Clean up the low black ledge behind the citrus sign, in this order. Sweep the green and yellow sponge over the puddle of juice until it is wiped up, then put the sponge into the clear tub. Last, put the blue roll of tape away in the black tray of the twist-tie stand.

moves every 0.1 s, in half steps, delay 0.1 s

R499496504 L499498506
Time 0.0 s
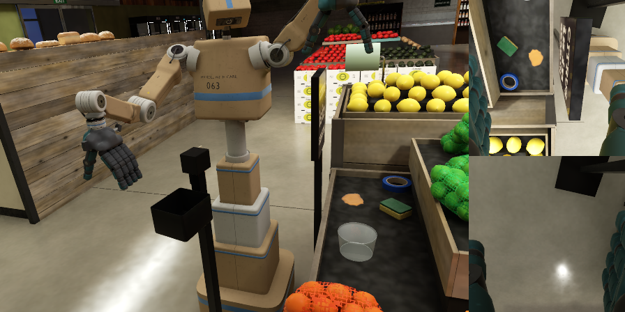C522 R380621525500600501594500467156t500404681i543593684m514593684r486593684l457593684e396581602 L580527531500600499406500533156t500597680i543407683m514407683r486407683l457407683e602475612

L499498506
L500500502499496504500
L501504496498492509500
L501508487495486515500
L504514481495480522500
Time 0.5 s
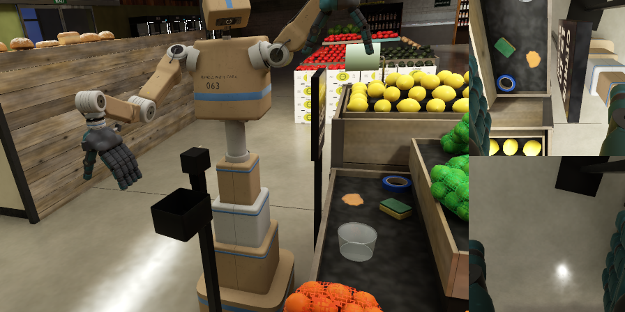C522 R380621525500600501594500467156t500404681i543593684m514593684r486593684l457593684e396580602 L580528530497600499405497530156t500597680i543407683m514407683r486407683l457407683e603477611

L505520476496476526500
L505524470497472532500
R499498504 L506526464498466535500
L507530459501462539500
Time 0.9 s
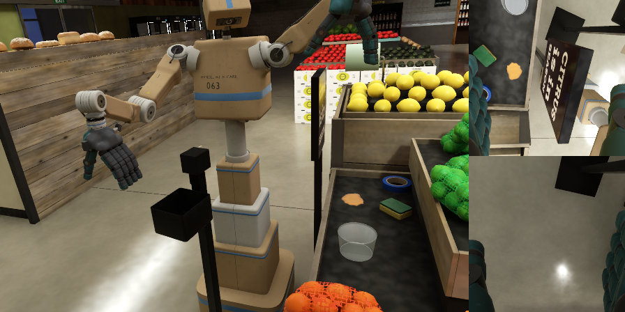C522 R380621525500600501594500467156t500404681i543593684m514593684r486593684l457593684e396580602 L581533522477597493403478513156t500597680i543407683m514407683r486407683l457407683e612487607

L509536459504458544500
L511540458507456546500
L514544457509456547500
L515548459514454548500
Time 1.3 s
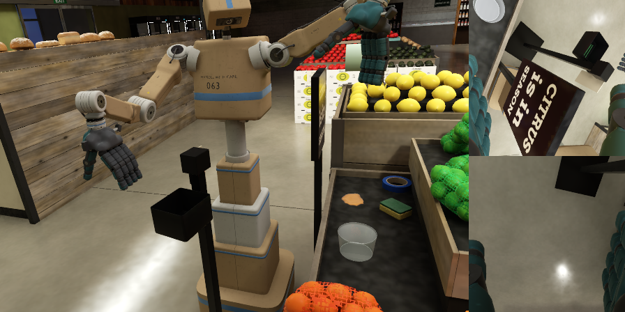C522 R380621525500600501594500467156t500404681i543593684m514593684r486593684l457593684e396581602 L583541510450585485417448482156t500597680i543407683m514407683r486407683l457407683e620503602

L512554462518454549500
L510556467519458547500
L510558467521460546500
L509558469523462544500
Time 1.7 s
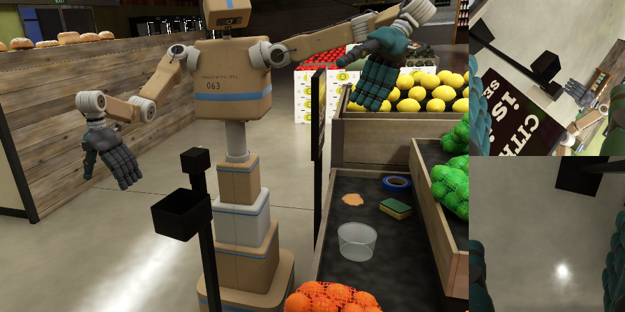C522 R380621525500600501594500467156t500404681i543593684m514593684r486593684l457593684e396581602 L586552498428564474453427451156t500597680i543407683m514407683r486407683l457407683e625521599

L508558473522466540500
L505554476521472536500
L504548481520476532500
L501542485517480527500
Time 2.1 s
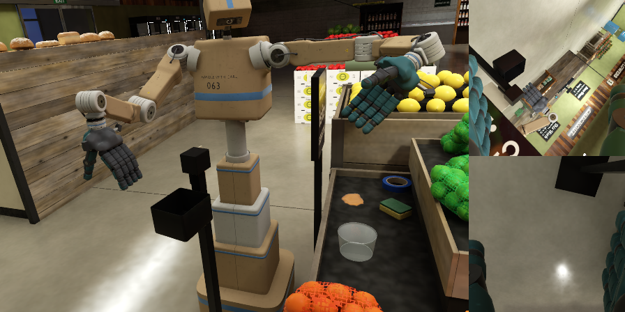C522 R380621525500600501594500467156t500404681i543593684m514593684r486593684l457593684e396581602 L589566490418544463493428430156t500597680i543407683m514407683r486407683l457407683e627540597

L500532492515484519500
L501520498509490512500
L500508502504494507500
hold
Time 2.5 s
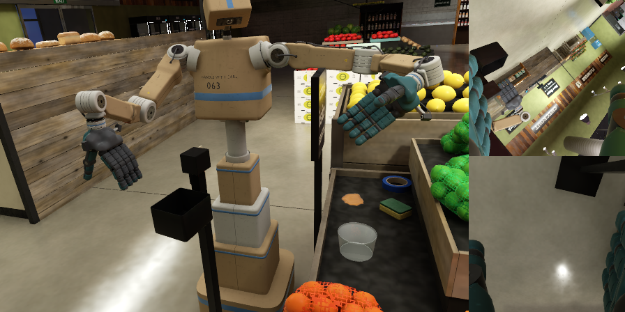C522 R380621525500600501594500467156t500404681i543593684m514593684r486593684l457593684e396581602 L590574486416534458513437423156t500597680i543407683m514407683r486407683l457407683e626550596

L498498509
L498496509
hold
L499498506504498499500t500497500i500503500m500503500r500503500l500503500
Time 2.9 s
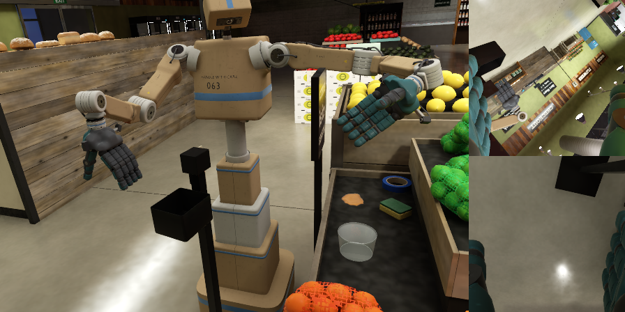C522 R380621525500600501594500467156t500404681i543593684m514593684r486593684l457593684e396581602 L590575486416533457515438423156t500597680i543407683m514407683r486407683l457407683e626550596

L506524507520488497500t500491500i500509500m500509500r500509500l500509500
L512548507536476497500t500488500i500512500m500512500r500512500l500512500
L515560511543468498500t500489500i500511500m500511500r500511500l500511500
L515562513544466496500t500490500i500511500m500511500r500511500l500511500
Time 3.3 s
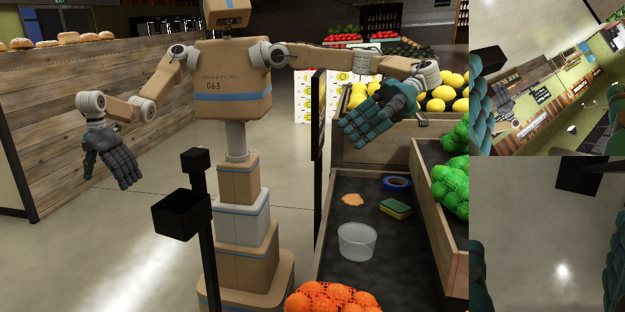C522 R380621525500600501594500467156t500404681i543593684m514593684r486593684l457593684e396581602 L591581485421541455522450416150t500590681i543414684m514414684r486414684l457414684e627550598

L516562517544466496500t500490500i500511500m500511500r500511500l500511500
L517560521542466496500t500490500i500511500m500511500r500511500l500511500
L516562525540464496500t500490499i500511500m500511500r500511500l500511500
L517562529538462497500t500491499i500511500m500511500r500511500l500511500
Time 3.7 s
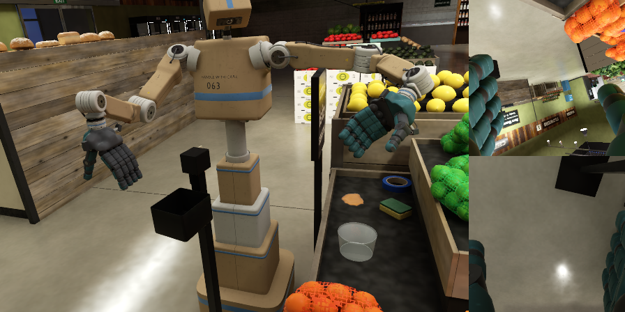C522 R380621525500600501594500467156t500404681i543593684m514593684r486593684l457593684e396581602 L595597487434558452545479413125t500579681i543427684m514427684r486427684l457427684e629548602

L521562534538460497500t500491499i500511500m500511500r500511500l500511500
L521562538538460497500t500490500i500511500m500511500r500511500l500511500
L522560542536460495500t500489500i500511500m500511500r500511500l500511500
L525560545534458496500t500489500i500504500m500504500r500504500l500504500
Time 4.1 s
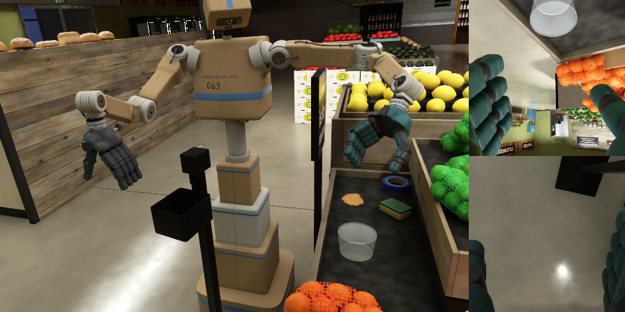C522 R380621525500600501594500467156t500404681i543593684m514593684r486593684l457593684e396580602 L600612493449572453569503428103t500569681i543440684m514440684r486440684l457440684e630546606

L528556549532456496500t500489500i500504500m500504500r500504500l500504500
L531554550530456497500t500498500
L535552553530454497500t500490499i500507499m500507499r500507499l500507499
L540552556528454495500t500497500i500502500m500502500r500502500l500502500
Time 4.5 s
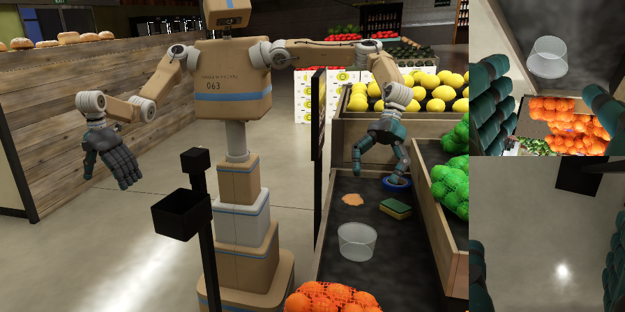C522 R380621525500600501594500467156t500404681i543593684m514593684r486593684l457593684e396580602 L606627502465584458589516457087t500559681i543446684m514446684r486446684l457446684e632544610

L545550559525452494500t500492500i500503500m500503500r500503500l500503500
L549550560523450494500t500499500i500499500m500499500r500499500l500499500
L554546561521450493500i500499500m500499500r500499500l500499500
L556544563520450491500t500502500
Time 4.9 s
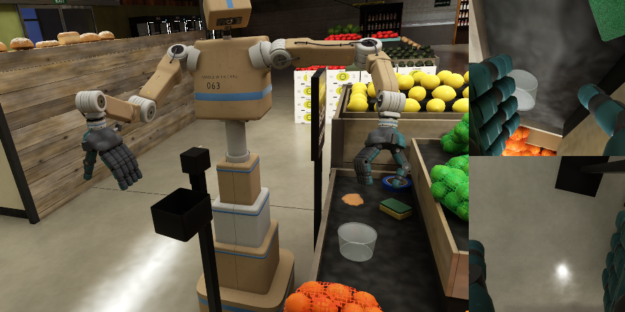C522 R380621525500600501594500467156t500404681i543593684m514593684r486593684l457593684e396580602 L617640514482592465598518496079t500554680i543449684m514449684r486449684l457449684e633544614

L558540562518452489500
L558534560514454490500t500501500
L547524550510462491500
L534516537509474494500
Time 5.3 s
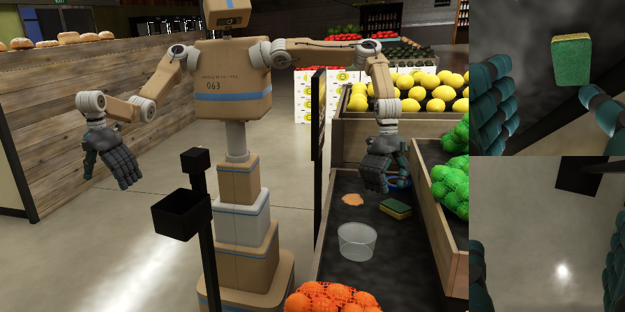C522 R380621525500600501594500467156t500404681i543593684m514593684r486593684l457593684e396580602 L630650527499597475594510534081t500555680i543448684m514448684r486448684l457448684e634546618

L517506521505486495500
hold
hold
hold
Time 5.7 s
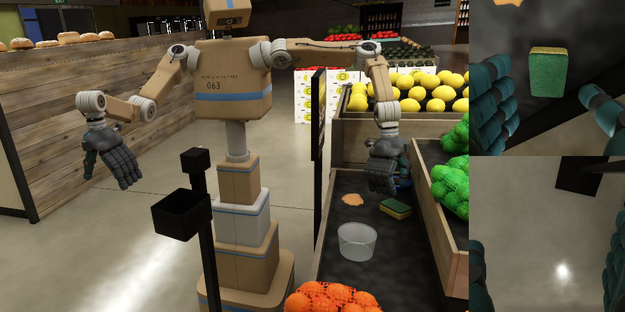C522 R380621525500600501594500467156t500404681i543593684m514593684r486593684l457593684e396580602 L635653532505598479589505546081t500555680i543448684m514448684r486448684l457448684e634547619

hold
L499494506
L502504500
L505526488500498500500
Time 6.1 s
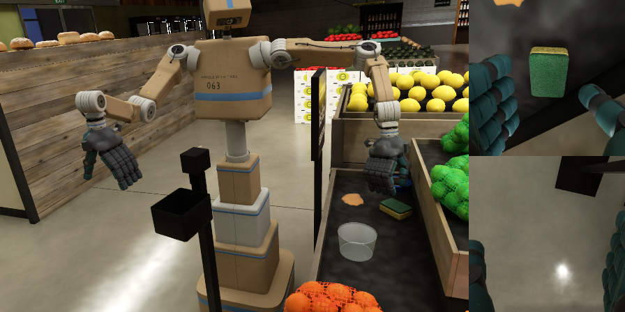C522 R380621525500600501594500467156t500404681i543593684m514593684r486593684l457593684e396580602 L634653532506598479589505546081t500555680i543448684m514448684r486448684l457448684e634547619

L506542482498496500500
L505548485498494500500
L502546493
L498544500
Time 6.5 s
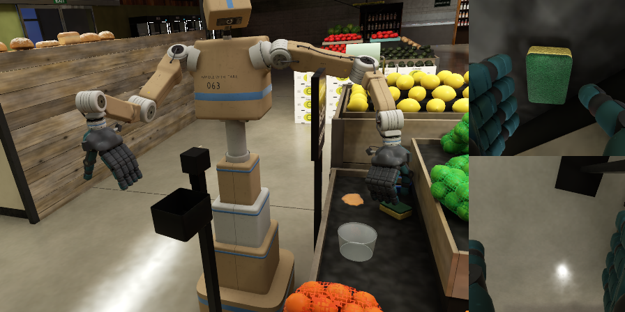C522 R380621525500600501594500467156t500404681i543593684m514593684r486593684l457593684e396580602 L636662529505598479587506548081t500555680i543448684m514448684r486448684l457448684e631564620

L499536504
L499526502
L499516502
hold
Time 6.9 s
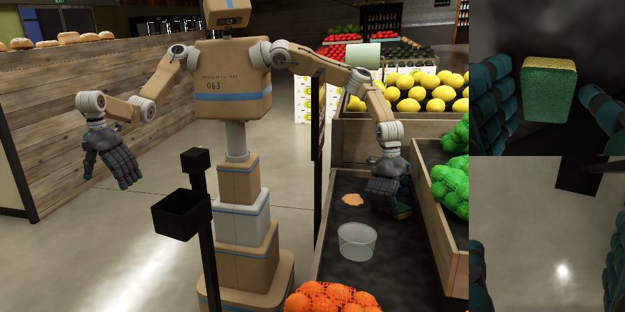C522 R380621525500600501594500467156t500404681i543593684m514593684r486593684l457593684e396580602 L636672528505598479587506549081t500555680i543448684m514448684r486448684l457448684e627574619

hold
hold
Lt500495500i500506500m500506500r500506500l500506500
Lt500489500i500511500m500511500r500511500l500511500
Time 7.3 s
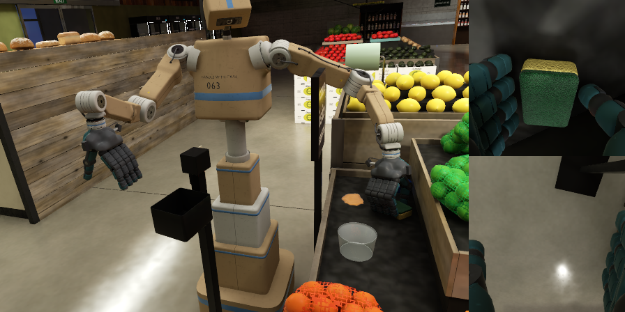C522 R380621525500600501594500467156t500404681i543593684m514593684r486593684l457593684e396580602 L636673528505598479587506549081t500555680i543448684m514448684r486448684l457448684e627575619

Lt500488500i500512500m500512500r500512500l500512500
L501498504t500488500i500512500m500512500r500512500l500512500
Lt500498500i500501500m500501500r500501500l500501500
Lt500487498i500506499m500506499r500506499l500506499
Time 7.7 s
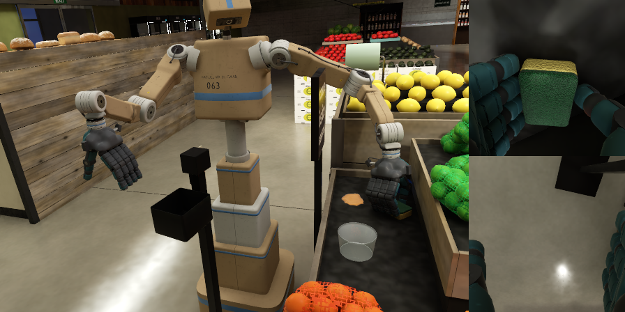C522 R380621525500600501594500467156t500404681i543593684m514593684r486593684l457593684e396580602 L636672528505598479587506549062t500546681i543458684m514458684r486458684l457458684e627575619

Lt500477494i500510498m500510498r500510498l500510498
Lt500471492i500513498m500513498r500513498l500513498
Lt500475493i500513498m500513498r500513498l500513498
Lt500482495i500511498m500511498r500511498l500511498
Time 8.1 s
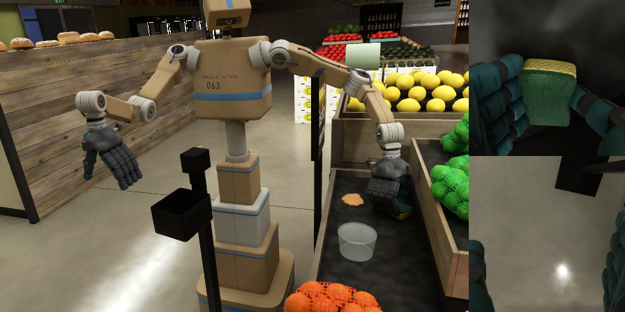C522 R380621525500600501594500467156t500404681i543593684m514593684r486593684l457593684e396580602 L636672528505598479587506549044t500534678i543464683m514464683r486464683l457464683e627575619

Lt500491498i500509499m500509499r500509499l500509499
Lt500498501i500506500m500506500r500506500l500506500
Lt500501501i500504500m500504500r500504500l500504500
L500498508499508496500t500503502i500502500m500502500r500502500l500502500
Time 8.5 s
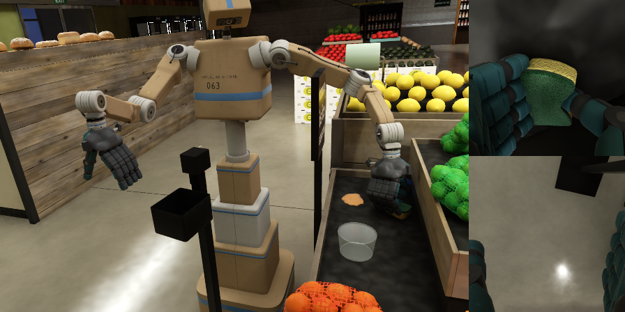C522 R380621525500600501594500467156t500404681i543593684m514593684r486593684l457593684e396580602 L636672528505598479587506549032t500527677i543469683m514469683r486469683l457469683e627575619

L495500514500520498500i500502500m500502500r500502500l500502500
L490500519500530498500t500501501
L487500524500534498500i500501500m500501500r500501500l500501500
L488500526500536498500t500499500
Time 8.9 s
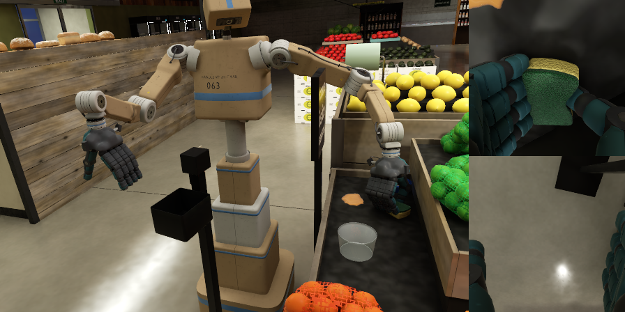C522 R380621525500600501594500467156t500404681i543593684m514593684r486593684l457593684e396580602 L635672529502598478593506537039t500534680i543469683m514469683r486469683l457469683e628574621

L487500524500536498500
L487498524500536498500
L487500524500536498500t500497500
L485500524498536499500
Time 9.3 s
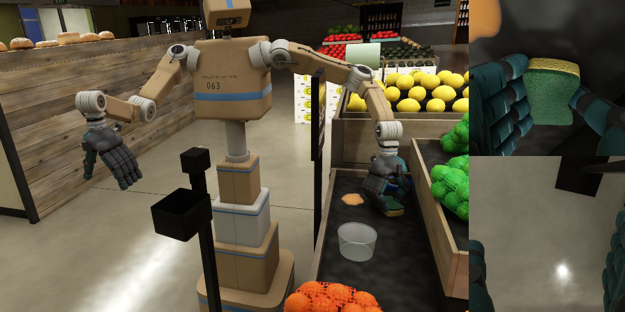C522 R380621525500600501594500467156t500404681i543593684m514593684r486593684l457593684e396580602 L632672533497598478599506511043t500537681i543468683m514468683r486468683l457468683e629571623

L486500526498536499500
L485498524500536498500i500501500m500501500r500501500l500501500
L487498524500536498500t500496499
L487498524498536499500
